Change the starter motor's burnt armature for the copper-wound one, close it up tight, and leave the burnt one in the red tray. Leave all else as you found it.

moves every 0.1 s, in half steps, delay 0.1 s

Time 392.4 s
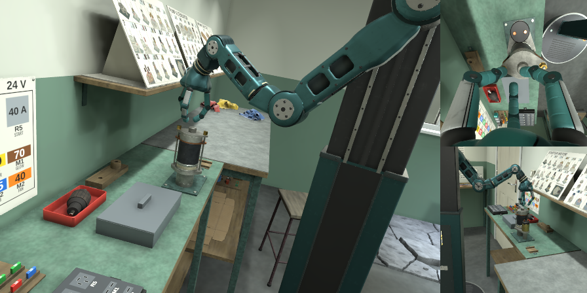C517 R484550484495600502564505424027t500478652i519511652m481511652e549525438

R560514487497518492500
R537514490496512494500
R518510494
R504504500499502497500
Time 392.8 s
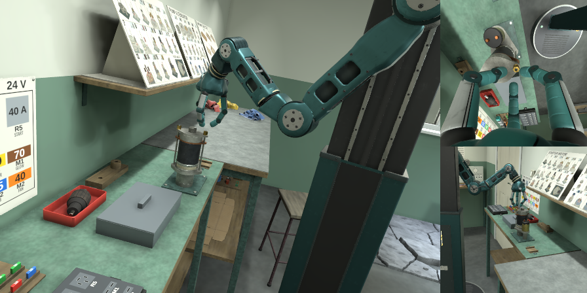C517 R495552481499600500555501416027t500478652i519511652m481511652e553529436

hold
hold
R501504498500496500500t500501500i499499500m501499500
R501508498500490500500t500503499i496498499m503498499
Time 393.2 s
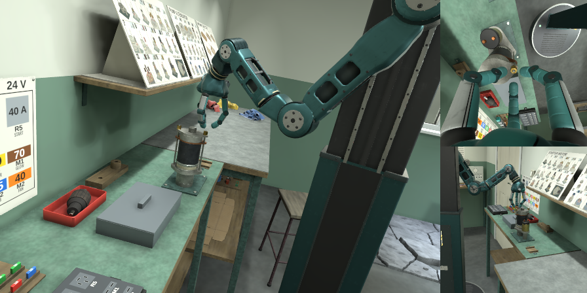C517 R495552482500600500555500416027t500478652i519511652m481511652e553529436

R500512500500484500500t500501500i499500500m501499500
R499518502500480500500t500502499i497498499m503498499
R502522501500484500500t500500501i501501501m499500501
R502522501502490501500
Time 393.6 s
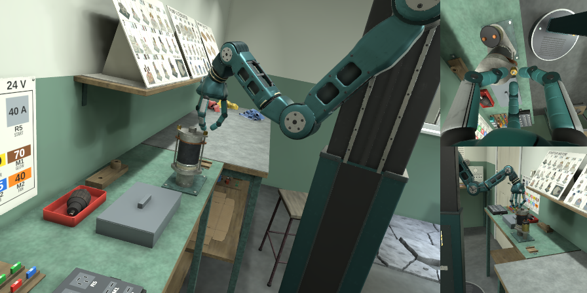C517 R495556482500600500564500423022t500480652i516509652m483510652e555530436

R500518500t500499501
R501512498500498500500
hold
hold
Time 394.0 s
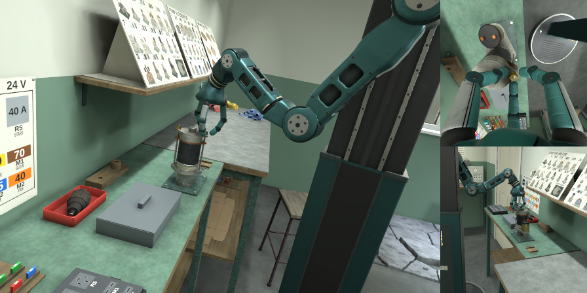C517 R496559481500600501567500426024t500479653i518510653m482510652e556531435

Rt500503500i497498500m502499500
Rt500505500i495497500m504497500
Rt500505500
Rt500505500i495497500m501500500
Rt500505500i495497500
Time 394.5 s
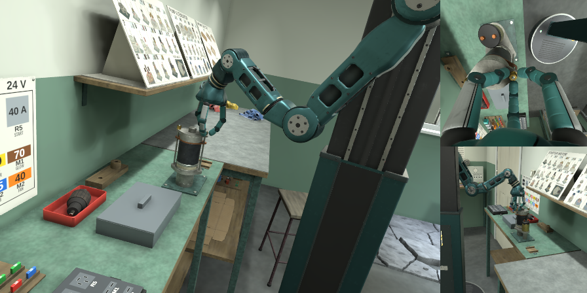C517 R496559481500600500567500426017t500483653i514508653m484509653e556531435

Rt500505500i495497500
R499502502t500501499i499499499m502499499
Rt500509495i488493492m514492493
Rt500517490i478488484m524486485
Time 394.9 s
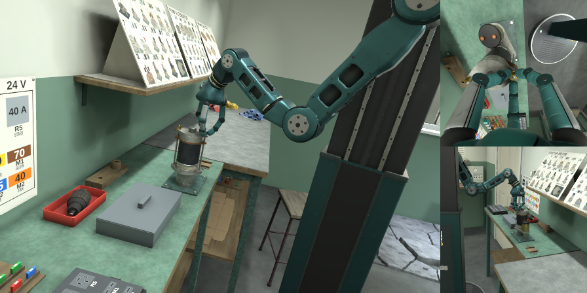C517 R496559482500600500567500426014t500486653i511506653m483510653e556531435

Rt500523486i472484478m531482478
R499500502500504500500
R499500502500524500500i473485479
R499500502503546499500
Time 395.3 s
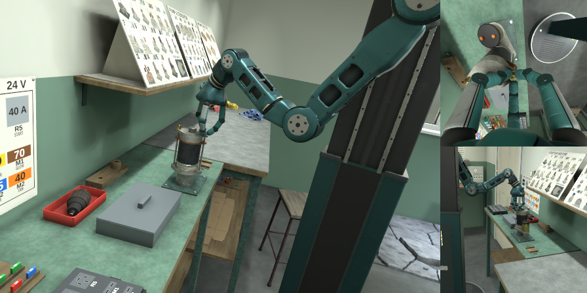C517 R496559481500600500565500424011t500487652i509505652m484509653e556531435

R497500501503568499500i474486480
R495500502503582499500i476487482
R493502506502588501500i479488484
R489502510502586501500t500528485i483491488m530482477
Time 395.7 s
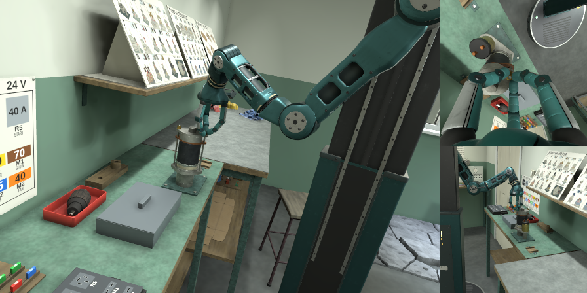C517 R497559480501600499514499401008t500482653i500500646m483510654e551528434

R486502513504556502500i484491487
R482502516504524502500
R481502520504508502500
hold
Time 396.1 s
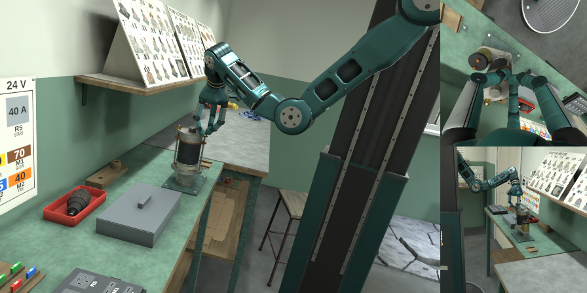C517 R498559479501600498491498400009t500485653i497498645m483510654e548526435

Rt500525486i488493489m531482477
Rt500518490i495497495m525486484
Rt500505496i509505503m511494493
Rt500496499i519511507m501500498
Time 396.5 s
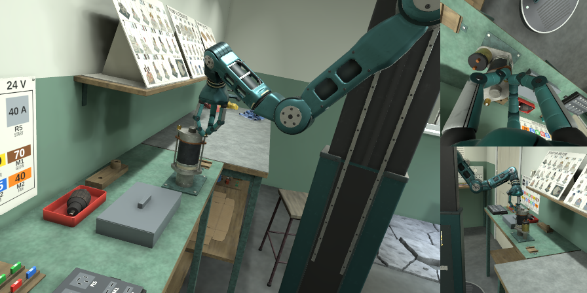C517 R498559479501600498491498400009t500484653i497499645m483510654e548526435

R482502521t500496500i521512509m499501499
Rt500497500i514508505m499501499
R484500522506500502500t500499500m498501500
R486498522505480504500i502501500
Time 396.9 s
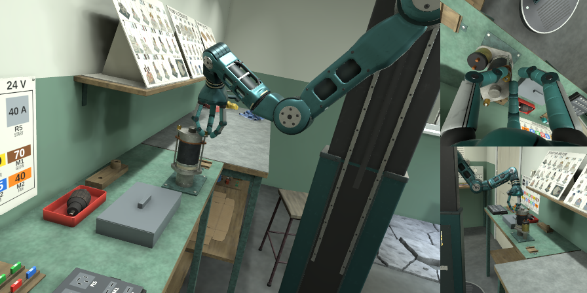C517 R497559479502600498491498400022t500479653i517510652m484509652e548526435

R486498522505458504500m497502501
R487496520503434503500
R487498516503420503500t500502499m497502501
R486498512502412505500
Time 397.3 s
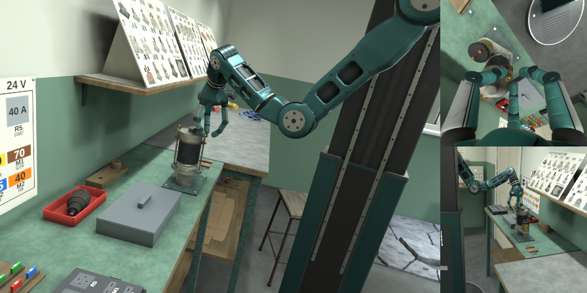C517 R498559481502600499535499406026t500479652i518510652m480511653e553529434

R486498503502416505500
R483496495502444505500m501499500
R480496487t500498501m502499500
hold
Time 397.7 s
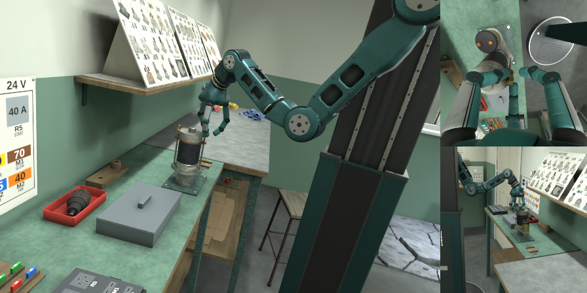C517 R498559484502600501568499427024t500482651i518510652m480512653e557531435

Rt500497501m503498499
R478496484t500493501i503502500m500500499
R478490484t500487501i507504500m495503499
R478482484t500485501m494504499
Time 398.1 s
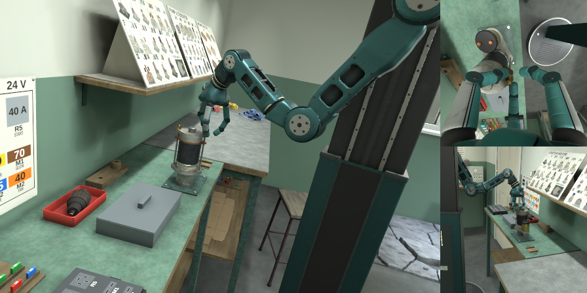C517 R499559483502600501568499427026t500480651i519511652m481511653e557531435

R484466487498500506500t500487502m495503500
R511462494498510499500t500499500
R534454497500522500500t500504500
R546454498499530502500
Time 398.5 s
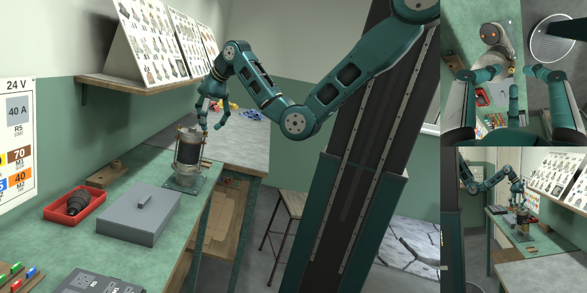C517 R499551480500600501563500422041t500469653i524514652m475514652e555530436

R543464497500528500500
R528478495499520497500
R511490494499510497500
R502498496
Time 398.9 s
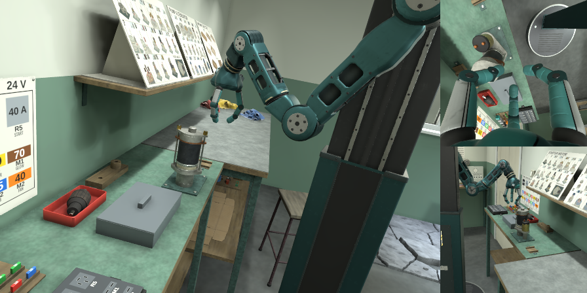C517 R505545480500600500550500414040t500472653i525514652m475514652e556530436

R501500498500500500500
hold
hold
R500486500t500497500i503502500m497501500
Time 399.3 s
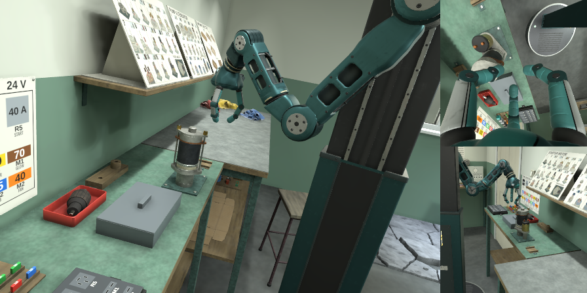C517 R506545480500600500550500413040t500472653i525514652m475514652e556530436

R498470499t500491500i507504500m493504500
R497450501t500486500i512507500m488507500
R500438500t500488500m489506500
R502442501i507504500
